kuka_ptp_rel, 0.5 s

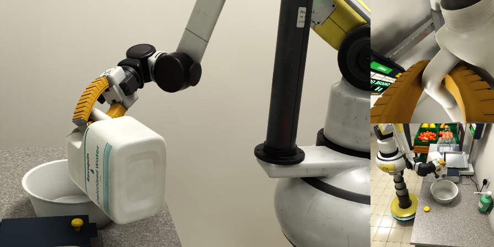R joints -46 55 159 72 97 23, 198 532 268, -76 57 -31, -4 -51 -86, 0. Torso joints 330. Camera -914 561 671, 92 -20 -33, -20 -98 5

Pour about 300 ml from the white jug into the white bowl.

PTP_REL {A1 -0.01, A2 0.08, A3 0.04, A4 -0.01, A5 -0.01, A6 0.00}
GRIP(0.1)
